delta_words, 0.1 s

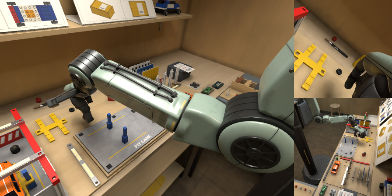R -197 399 449, 7 99 10, -65 -3 76, 31, tips 21 22 130, 21 91 135, 8 53 90, -14 48 79. Base. Camera 1292, 5 57 82, 100 -8 0

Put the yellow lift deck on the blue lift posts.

R left 28 down 11 tipnear 2 ccw 2 tipleft 2 close 8t501506499i501496496m500500500r500500500 B500500500
